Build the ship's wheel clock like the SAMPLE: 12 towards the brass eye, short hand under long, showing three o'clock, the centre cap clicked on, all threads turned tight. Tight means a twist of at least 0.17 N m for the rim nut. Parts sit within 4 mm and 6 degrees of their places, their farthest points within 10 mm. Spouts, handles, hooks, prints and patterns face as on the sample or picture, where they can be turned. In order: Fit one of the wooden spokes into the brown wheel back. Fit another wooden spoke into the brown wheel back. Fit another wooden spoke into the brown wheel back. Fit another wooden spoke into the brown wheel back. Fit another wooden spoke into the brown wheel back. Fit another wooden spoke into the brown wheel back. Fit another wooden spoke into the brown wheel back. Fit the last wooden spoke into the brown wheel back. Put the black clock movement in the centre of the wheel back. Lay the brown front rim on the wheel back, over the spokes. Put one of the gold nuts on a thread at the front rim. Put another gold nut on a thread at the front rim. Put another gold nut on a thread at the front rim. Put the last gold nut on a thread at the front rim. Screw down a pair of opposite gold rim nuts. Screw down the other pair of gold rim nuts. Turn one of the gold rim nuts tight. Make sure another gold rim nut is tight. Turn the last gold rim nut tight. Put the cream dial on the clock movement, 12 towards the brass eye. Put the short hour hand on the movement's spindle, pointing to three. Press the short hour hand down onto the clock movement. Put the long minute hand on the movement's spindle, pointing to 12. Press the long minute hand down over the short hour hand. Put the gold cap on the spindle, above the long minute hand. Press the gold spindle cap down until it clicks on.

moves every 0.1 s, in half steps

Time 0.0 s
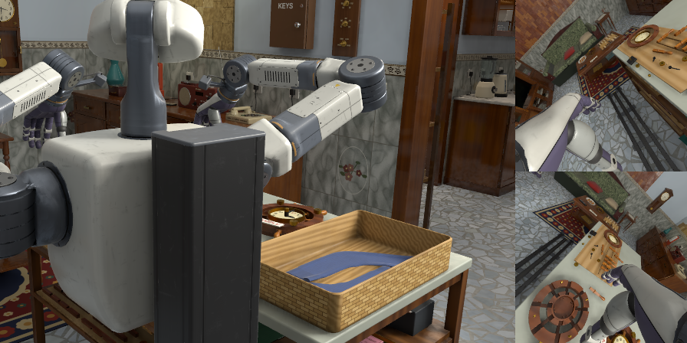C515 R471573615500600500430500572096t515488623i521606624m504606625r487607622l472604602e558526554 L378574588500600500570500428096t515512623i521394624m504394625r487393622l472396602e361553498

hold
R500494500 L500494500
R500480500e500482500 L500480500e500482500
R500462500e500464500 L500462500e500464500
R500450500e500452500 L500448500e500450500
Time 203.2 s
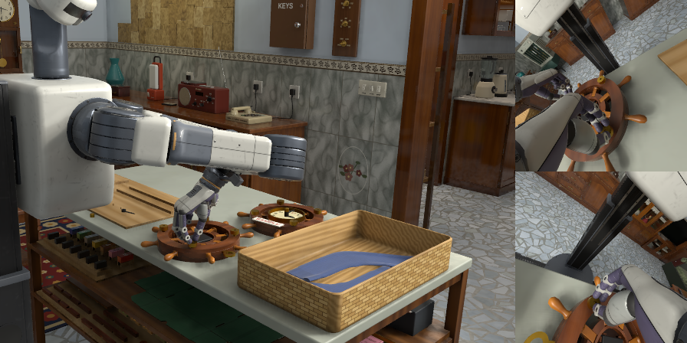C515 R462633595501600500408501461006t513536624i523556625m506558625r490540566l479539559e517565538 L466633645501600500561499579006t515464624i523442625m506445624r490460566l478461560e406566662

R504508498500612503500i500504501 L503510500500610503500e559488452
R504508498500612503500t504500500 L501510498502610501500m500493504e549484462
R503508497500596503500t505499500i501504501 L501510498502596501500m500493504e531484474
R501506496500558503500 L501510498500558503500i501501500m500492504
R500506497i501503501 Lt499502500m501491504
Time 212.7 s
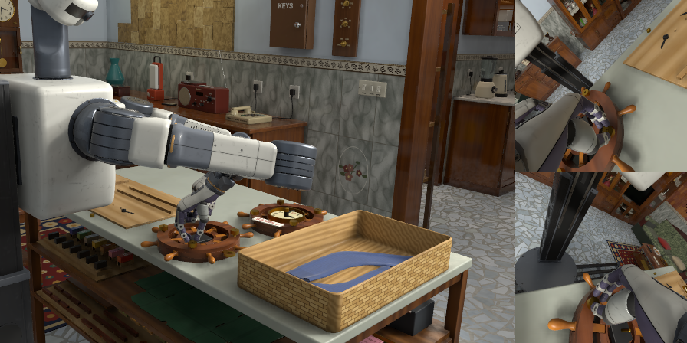C515 R462632595500600500401500490008t516536625i524559626m506558626r490540566l479539559e520566527 L466632645500600500581500559010t515465625i524443625m507438627r490460566l478461560e412564657

R497498503500390500500i500498499 L499500502500392500500e440510546
R497500500500390500500 L497500500498390499500
R497500500498392499500e469490596 L498498499498392499500
R498500499498392499500 L497500500498390499500e403506553
R500500500500390500500 L497500500500390500500
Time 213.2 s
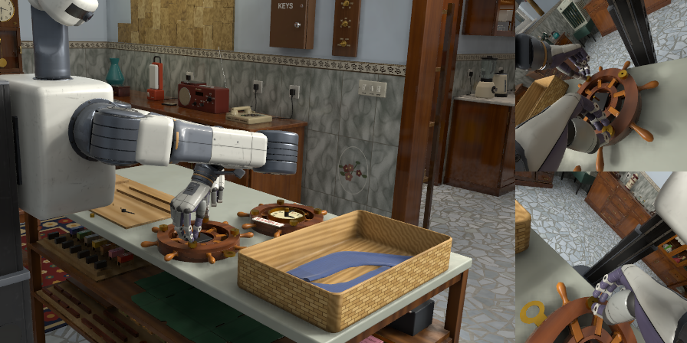C515 R462631595500600500450500414007t516536625i524558625m506558626r490540566l479539559e512565550 L466632645499600500500500600008t515464625i524442625m506442626r490460566l478461560e394567669

R500502500500396500500e467486566 L498500499500398497500e406492540
R498512499500428497500 L500508497500430497500
R498520499500474497500 L500518497500472497500
R501518498500534500500 L501520498500534500500
R504510501502584501500e526516449 L502514501502584501500
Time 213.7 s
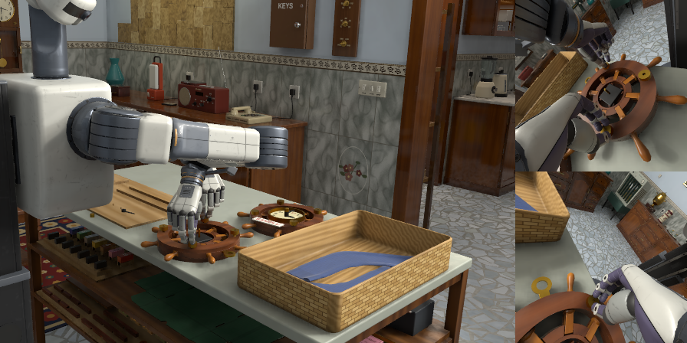C515 R461633594500600500474500404006t515536625i524557625m506558626r490540566l479539559e508564558 L466633645501600500475500597007t515464625i524442625m506444624r490460566l478461560e383567673

R506510502500612500500e535518428 L502512501502612501500e600506455
R506510502499620502500e538516412 L502510501502620501500t499500500m501497502e607496447
R504510501499622502500i500502501e536516401 L502510501502622501500m501496503e602494441
R504510498500620500500e533510393 L500510500500620503500i500500501m501495503e593494439
R504510498500620500500e528506389 L500510500500620503500i500501501m501494503e578490442
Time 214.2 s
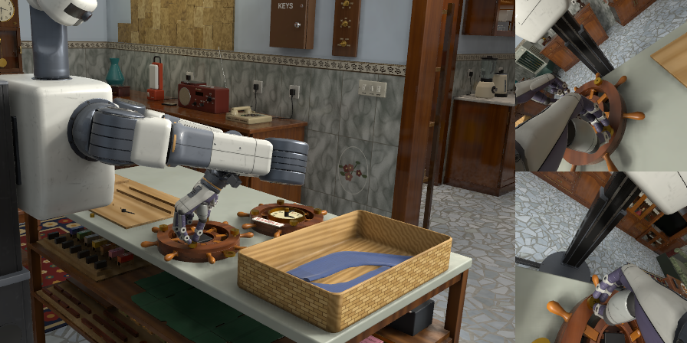C515 R462633595501600500405501470006t512536624i523556625m506558626r490540566l479539559e517567538 L466633645501600500568500574005t516464624i524442626m506446624r490460566l478461560e406566662

R504508498500616503500t504499500e521500391 L502510501502618501500t498501500m501493503e563486451
R503508497500580503500i500504502 L503510500502582501500m501492503
R501508498500536503500t505499500 L500510500i500501499
R500508500t505500500m500499499 Lm500491504
hold
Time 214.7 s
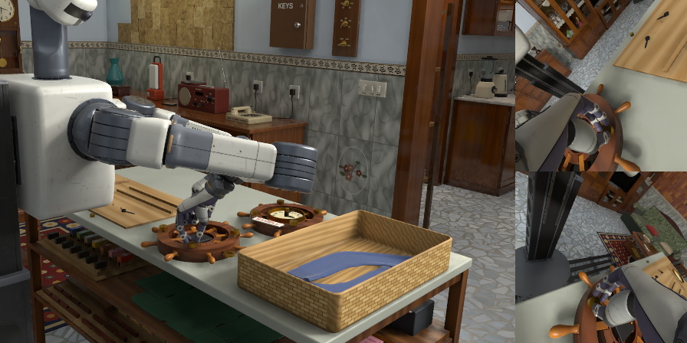C515 R462633595500600501401500515009t514535624i524560627m506558625r490540566l479539559e520566523 L466633644501600500593499537006t514463624i524442626m506445624r490460566l478461560e414564656

Lt499502500i500502499m500491504
R503508497499514502500i500499499 L500510500500516503500m501490504
R503508497499542502500t505501501i500498499 L500510500502544501500i499501500m501490505
R501508496499554502500i500498499 L500510500500554500500t500502501
R501508496499536502500i500498499 L500510500500536500500m501489505
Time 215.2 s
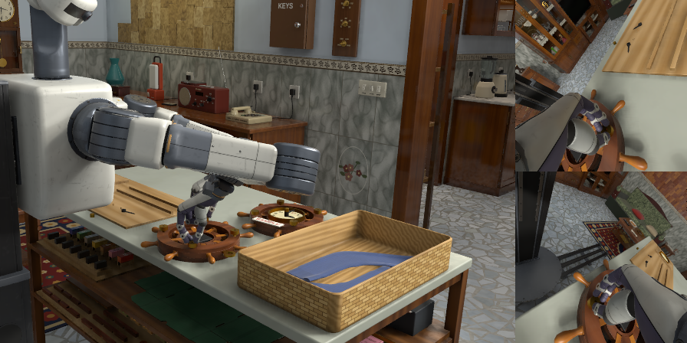C515 R462633595500600501408500538007t514537624i524559626m506559625r490540566l479539559e520566518 L466633644501600500599499513008t514465624i523442625m506444624r490460566l478461560e416563655

R500508497i500498499 Lm501489505
Rt505499500i500498499 Lt501499500i500501500m501489505
hold
R500506497t505499500 L499510502m501488506
R500494497m501499500 L499496502
R501480498499498502500 L496482499502496501500m501488505
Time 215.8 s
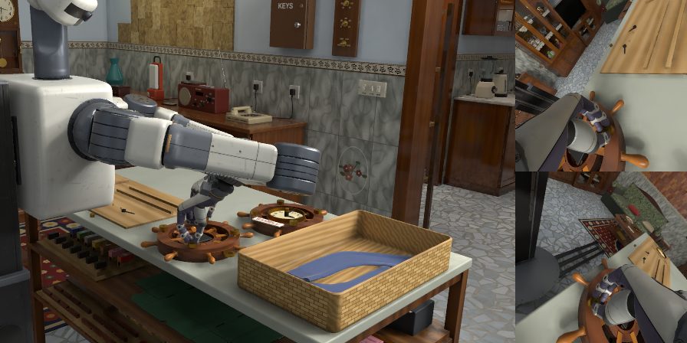C515 R462633595500600500408500540007t518536624i524557625m506559626r490540566l479539559e521565517 L466633644501600500599500511008t515465625i523442626m506442626r490460566l478461560e416562655

R511474509499478502500t501499500m500497499 L480476486502474501500e481486521
R522478518500454500500t497500500i500501500m500499499 L463480470500448500500m500503499e463492537
R527488527500436500500t496500500i500501501 L450488460498430499500i500499500m499509497e445502549
R532494531500428500500m500501500 L444494458498424499500m499509496e428508555
R533496532500424500500 L442496454499422502500e415510555
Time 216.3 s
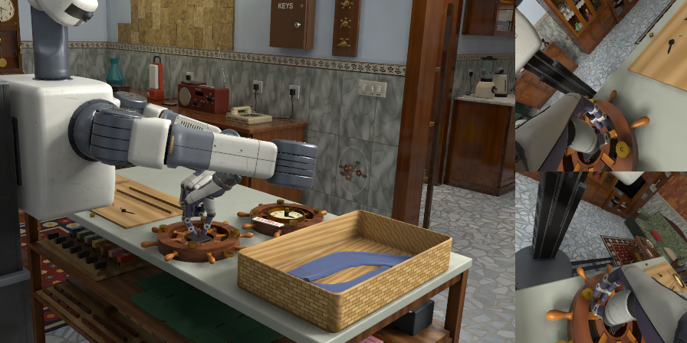C515 R467629599500600500400500502007t516535624i524558626m507558625r490540566l479539559e520565528 L457629637501600501585499552009t515465625i523442625m506440627r490460566l478461560e405561664

R535498530500424500500 L441498452499420502500e413514551
R533500529500424500500 L442498451497420500500e408510547
R533500529498424499500 L442498454498420499500e401506543
R535500530498424499500 L444498455498424499500e400500538
R535500530500424497500 L450500460498434499500
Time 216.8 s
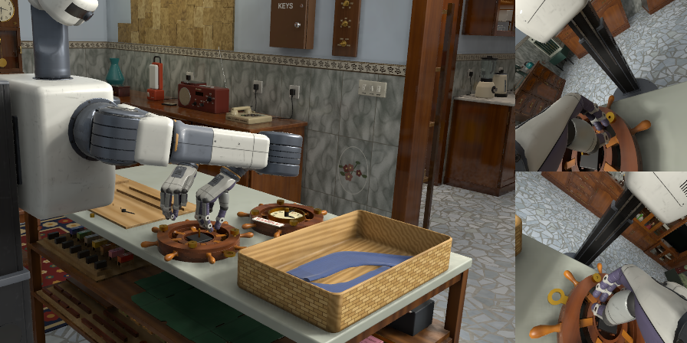C515 R475628606499600500416499446007t515535624i524558626m507558625r490540566l479539559e513564549 L445628626500600501540499592008t515465625i523442626m506442625r490460566l478461560e382563674

R536500529501424498500e468484569 L464506471498454499500
R536500529501424498500e467482563 L483510483500474500500
R536500529500424500500e466484558 L495510493499490502500
R535502530500424500500e467486553
R533502529500428497500
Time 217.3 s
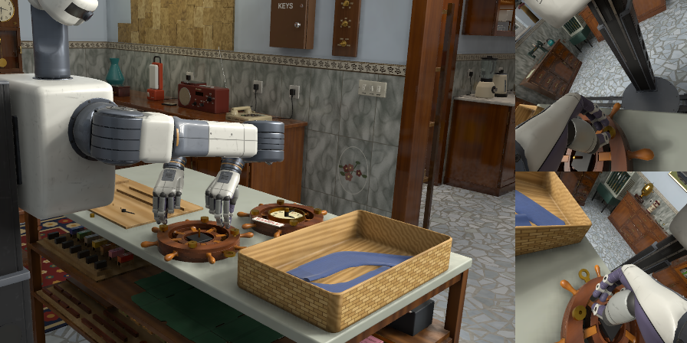C515 R484628614499600500472499404007t515535624i524558626m507558625r490540566l479539559e505561564 L439630621500600500512500599008t515465625i523442626m506442625r490460566l478461560e374564676

R528500525500436497500
R520504516500456500500
R511510509500476500500
R506512502
hold
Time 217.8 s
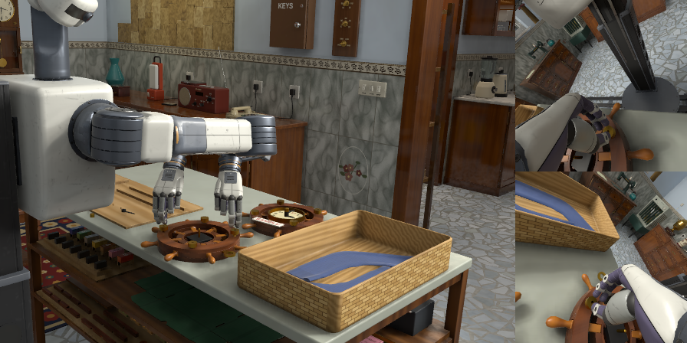C515 R489629618500600499506499400007t515535624i524558626m507558625r490540566l479539559e501560569 L439629621500600500512500599008t515465625i523442626m506442625r490460566l478461560e373564676

hold
hold
R498516499 L500518500
R500530500501506498500 L501532498501506498500
R500528500501540498500e499520494 L501528498501540498500
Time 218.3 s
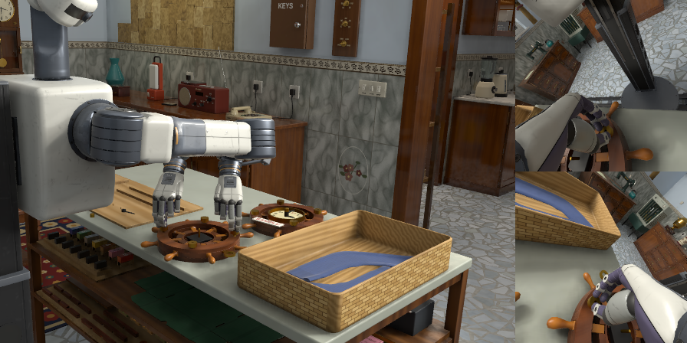C515 R489632618501600500502500400007t515536624i524558626m506557624r490540566l479539559e501562569 L439632621501600500515500599007t516465625i523442626m506444624r490460566l478461560e374565676

R502514501503578500500e509518482 L502516501501578498500
R504516501502604501500m500501502e517526473 L504516501499602502500t499500500
R504514501500610503500e525528459 L504514501500608503500m500496503
R504514501500610503500m500502502e533526447 L503514500500610503500
R503514500502608501500t500501500i500501500m500503502e539524436 L503514500500610503500m501495503
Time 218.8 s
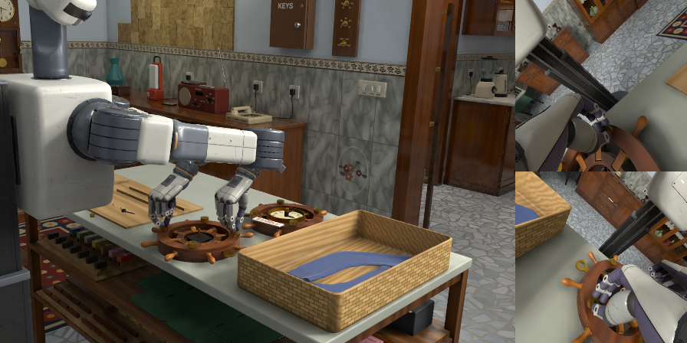C515 R488632618500600500425501434006t515535624i524557625m506556624r490540566l479539559e506566562 L439632621501600500585499553006t517464624i523442626m506446623r490460566l478461560e393564670

R504514498500608500500m500504503e541520420 L504514498500610503500t497501500i501501500m501494504
R504514498499608502500e540516412 L503514497502608501500m501493504e564480462
R504514498500610503500e539512403 L503514497502608501500t496501500m501492504e563460463
R504514498502610501500t502501500m500505503e536508398 L501514498500608503500e553458466
R505514497500610500500t503501500m500505504e530502399 L501514498500610503500t495501500m500491505e542466470
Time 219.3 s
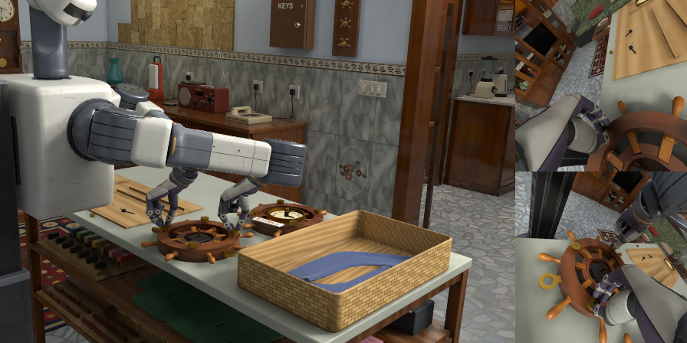C515 R489632618501600501401501510006t513535624i524558625m506556624r490540566l479539559e516568540 L439632621501600501596499473005t516464624i524442626m506445623r490460566l478461560e408556662

R504514495499602502500m500506504e523496408 L500514497500602503500i499501499m500490505e526476477
R503514497499566502500t503501500e512496443 L500514497500568503500
R503514497499528502500 Lm501489506
Rm501505504 L500514500499506502500t498502501m501488506
Lt499503501
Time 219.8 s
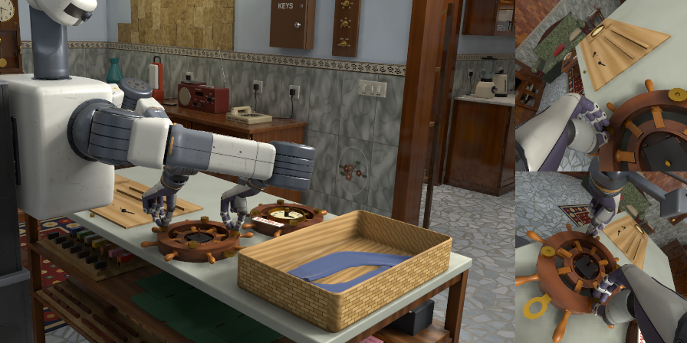C515 R489632618500600501417500555007t516535625i524558625m506557625r490540566l479539559e519567528 L439632621500600500573500431005t513463624i524443625m506445624r490460566l478461560e412552659

Rm501506504 Lm501487506
R504508498 L498508499t500503501
R504496498t500502500 L500496500m501486507
R504490501497478500500t499501500 L500492500500478500500t500503501
R502492501498440499500t499499500 L499494502500440500500t501501500i500501500m500488505
R499496504498408499500t499499500m500499499e480502582 L499500502498408499500t502499500m500500499
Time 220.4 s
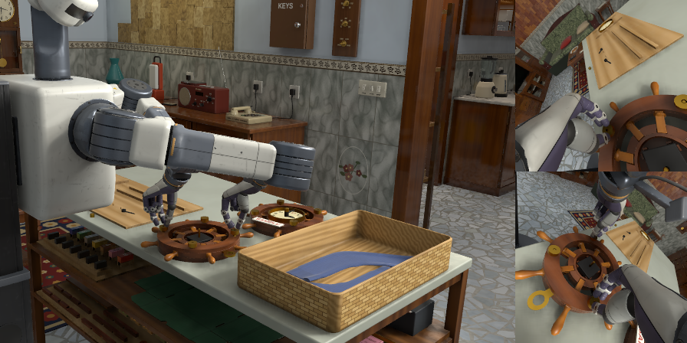C515 R490631617501600501408500540009t516537625i524558625m507563629r490540566l479539559e518567532 L439631620500600500583500445014t513466625i524443625m507432630r490460566l478461560e411553660

R497500503500394500500m499496497 L500500503498394499500m499509496e467522525
R497500503499392502500 L500500503500394500500m500510496
R497500500497392500500m500497498 L499500502500392500500i500499500m500506497e455516530
R497498500498392499500 L500500500498392499500
R499498502500392497500e459484580 L499500502498392499500
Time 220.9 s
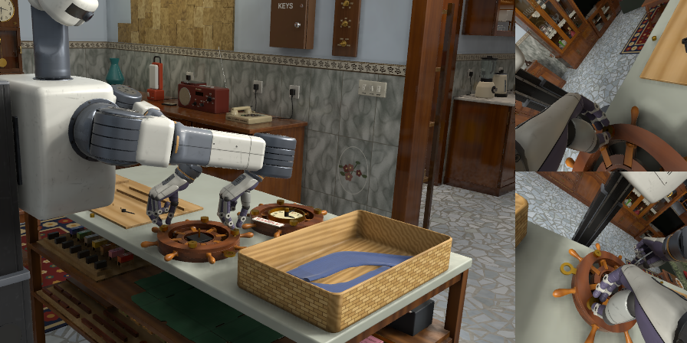C515 R489631618500600501412500452007t515536625i524558625m506558625r490540566l479539559e510567555 L440631621501600501594499533008t515465625i524442625m507442625r490460566l478461560e400558667

R499500502498392499500 L497502500498396499500
R500500500498392499500e466478558 L499500502498396499500e417504536
R500500497498392499500 L498502499498394499500
R500500497500392497500 L500500500500392500500
R498506499500416497500e486482520 L498506499500416500500e424502524
